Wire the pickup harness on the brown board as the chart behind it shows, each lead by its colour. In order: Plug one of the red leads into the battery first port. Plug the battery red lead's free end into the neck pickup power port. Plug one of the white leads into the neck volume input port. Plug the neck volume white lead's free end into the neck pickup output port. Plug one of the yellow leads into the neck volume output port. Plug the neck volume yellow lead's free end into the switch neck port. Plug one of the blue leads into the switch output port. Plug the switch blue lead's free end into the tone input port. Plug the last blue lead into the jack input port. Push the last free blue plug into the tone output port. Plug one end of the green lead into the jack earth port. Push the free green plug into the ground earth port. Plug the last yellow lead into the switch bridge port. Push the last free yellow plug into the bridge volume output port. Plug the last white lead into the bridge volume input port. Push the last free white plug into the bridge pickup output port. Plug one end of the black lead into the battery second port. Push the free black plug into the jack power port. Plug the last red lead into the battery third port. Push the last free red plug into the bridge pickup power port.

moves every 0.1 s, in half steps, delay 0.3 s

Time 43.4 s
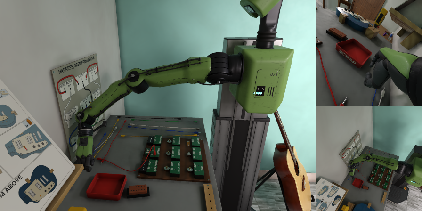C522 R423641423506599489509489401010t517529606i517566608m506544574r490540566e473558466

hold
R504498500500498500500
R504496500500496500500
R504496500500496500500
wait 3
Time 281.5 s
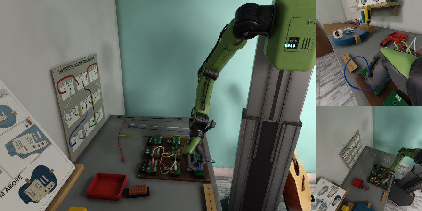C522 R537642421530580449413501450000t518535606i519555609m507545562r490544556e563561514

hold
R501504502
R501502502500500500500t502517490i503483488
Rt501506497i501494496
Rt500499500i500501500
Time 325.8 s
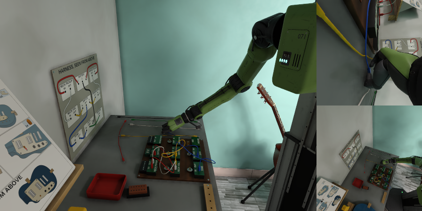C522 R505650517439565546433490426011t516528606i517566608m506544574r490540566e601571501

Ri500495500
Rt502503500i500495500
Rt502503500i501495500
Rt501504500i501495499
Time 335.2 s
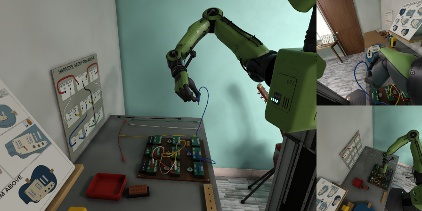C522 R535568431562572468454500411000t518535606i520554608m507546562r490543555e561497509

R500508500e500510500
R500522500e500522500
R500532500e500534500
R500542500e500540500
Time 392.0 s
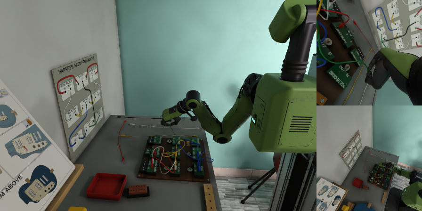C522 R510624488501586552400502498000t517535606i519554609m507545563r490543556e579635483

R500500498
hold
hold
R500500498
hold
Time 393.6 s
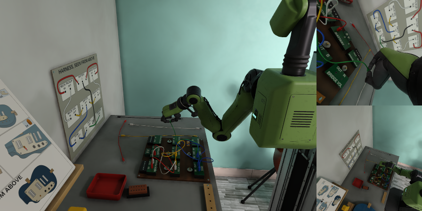C522 R510617488501586552400502498000t517535606i519554609m507545563r490543556e577628483

R500460500e500460500
R500460500e500460500
R500458500e498460500
R500460500e500460500
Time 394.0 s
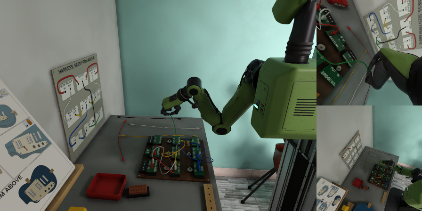C522 R510608488501586552400502498000t517535606i519554609m507545563r490543556e576621483

R500460500t505521487e500460500
R500460500e500460500
R500458500e500460500
R500460500e500458500
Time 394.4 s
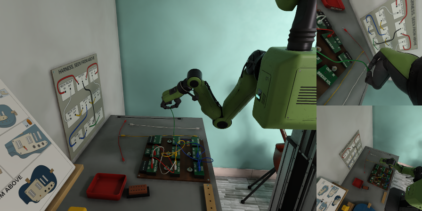C522 R510598488501586552400502498000t517535606i519554609m507545563r490543556e576610483

R500462500e502460500
R500460500e502460500
R500458500e500458500
R500458500e500458500
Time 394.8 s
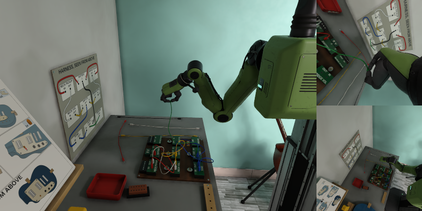C522 R510589488501586552400502498000t518535607i519554609m507545563r490543556e576601482

R502460500e502460500
R502466500e508462500
R500478500e512468500
R500490500e508484500
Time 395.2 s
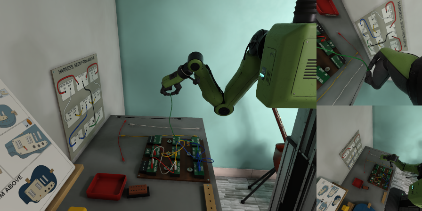C522 R510581488501586552400502498000t518535607i519554609m507545563r490543556e576594482

hold
hold
hold
hold
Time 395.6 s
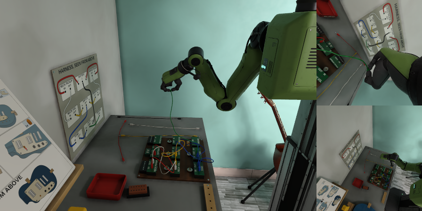C522 R510577488501586552400502498000t518535607i519554609m507545563r490543556e578588483

R494516506496508502500
R488534512490516504500
R494538508488516512500
R502532502486514520500
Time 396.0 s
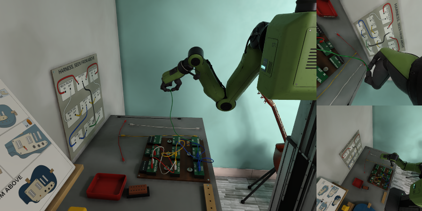C522 R510577488501586551400502498000t518535607i519554609m507545563r490543556e578588483

R506528498486514522500
R506528498486512522500
R504526500488508518500
R502522500490506512500
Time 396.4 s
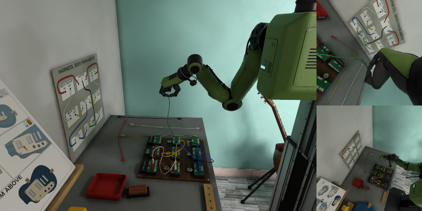C522 R509585489497591542401492511000t518535607i519554609m507545563r490543556e586588485

R500512498494504506500
R500504498
hold
R500500498500500500500
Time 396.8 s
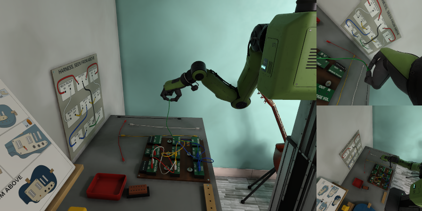C522 R510591489489593535403482518000t518535607i519554609m507545563r490543556e597588488

B499500499
B495500491
R500498500 B486500476
B476501458
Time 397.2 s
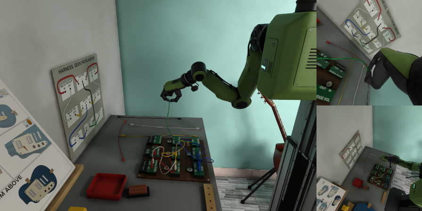C522 R509591489489593534403482518000t518535607i519554609m507545563r490543556e598588489

R510496502 B468502443
B463502435
B460502433
B461502435
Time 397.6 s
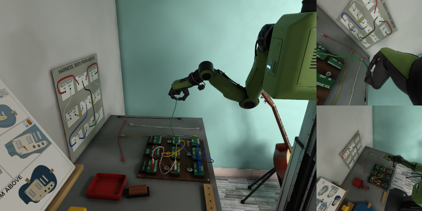C522 R524591497492593535405482527000t518535607i519554609m507545563r490543556e609588489

B466502440
B473502452
B481501467
B491501486
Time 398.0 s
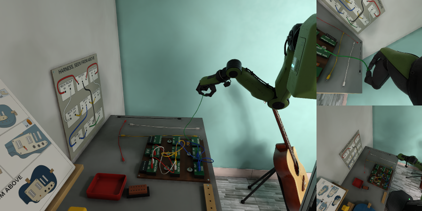C522 R566591510500593536414481547000t518535607i519554609m507545563r490543556e650587483

R492502501
hold
hold
hold
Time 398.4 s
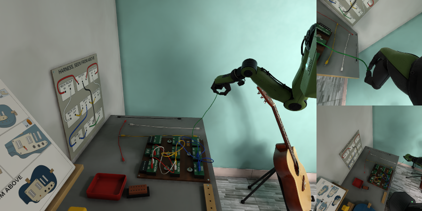C522 R578591512502593536417481552000t518535607i519554609m507545563r490543556e660587480

hold
hold
hold
R488514492493504509500 B500500500
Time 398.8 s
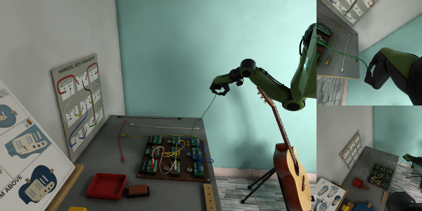C522 R577591512502593536417482552000t518535607i519554609m507545563r490543556e660587480

R477526481486506518500
R473534474481508523500
R468540472478510526500
R468542472476510527500
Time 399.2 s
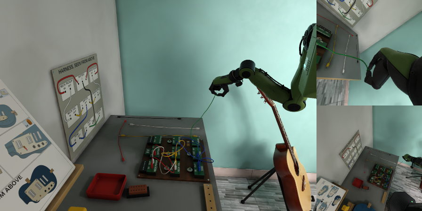C522 R575593511498595533418480554000t519535607i519554609m507545563r490543556e660588479

R469540471475512525500
R472540472475512525500
R472540472475512525500
R472540472475512525500
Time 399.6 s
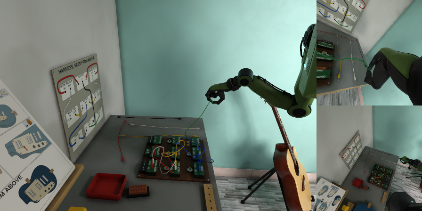C522 R567603504480597515428475565000t519535607i519554609m507545563r490543556e660593468

R472540472475512525500
R474540472475514525500
R474538472473514524500
R474536472475514523500
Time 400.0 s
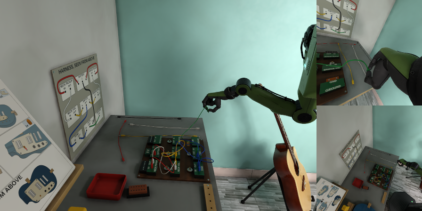C522 R561610498465594501438476575000t519535607i519554609m507545563r490543556e661594461

R476536471475514523500
R476536471475514523500
R475534469475514523500
R475532469475514523500
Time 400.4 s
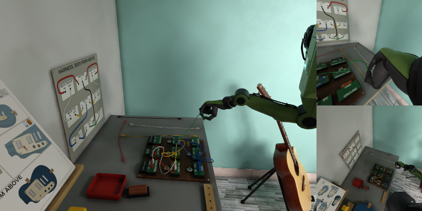C522 R554619491448585488451482585000t519535607i519554609m507545563r490543556e660596452

R473534470476514520500
R471542470484508513500
R470548473491500506500
R478542483
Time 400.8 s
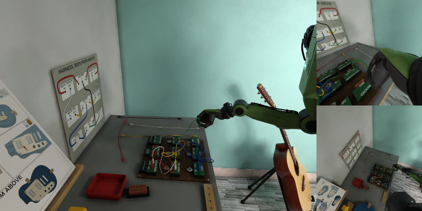C522 R548626484433571479463492592000t519535607i519554609m507545563r490543556e658597443

R491528493
R499514496
hold
R500500500
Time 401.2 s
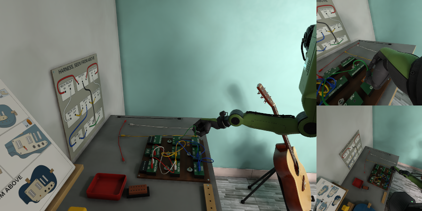C522 R543635479430567476464496593000t519535607i519554609m507545563r490543556e652598437

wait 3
R501500502
R500500504
hold
hold
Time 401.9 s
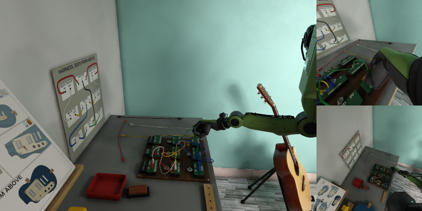C522 R543636479430567476464496593000t519535607i519554609m507545563r490543556e652598437

hold
R503504497501500497500
R507508495500498496500
R505510496
R502510499
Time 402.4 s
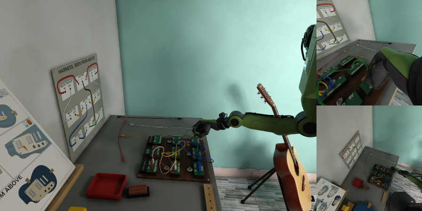C522 R543636480430567476464496593000t519535607i519554609m507545563r490543556e652598438

R500510500
R498508501
R498508501
R500510500
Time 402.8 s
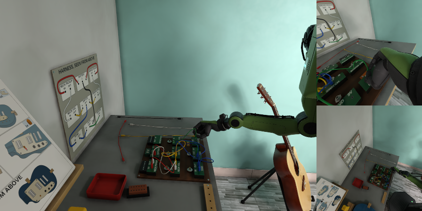C522 R544638479431568475464497593000t519535607i519554609m507545563r490543556e652598437

hold
hold
hold
hold
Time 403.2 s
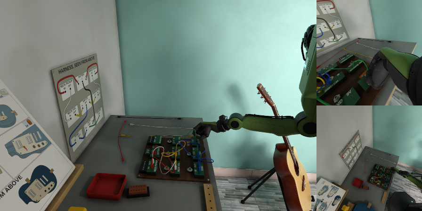C522 R543640479431568476464496593000t519535607i519554609m507545563r490543556e652598438

R499506498
hold
R501506497
R502502499
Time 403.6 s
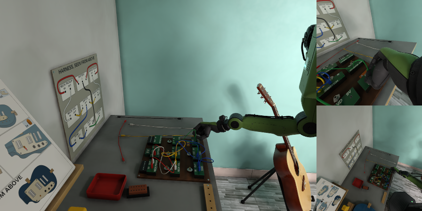C522 R543640479431568476464496593000t519535607i519554609m507545563r490543556e652598438

R503500501
R501502502
R499504498t502521487i504480483
hold
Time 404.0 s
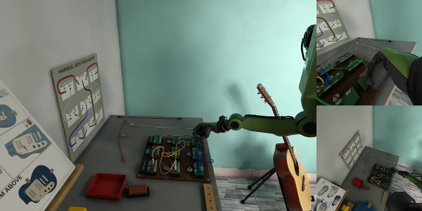C522 R543640479431568476464497593000t519535607i519554609m507545563r490543556e652598438

hold
hold
hold
R500504500
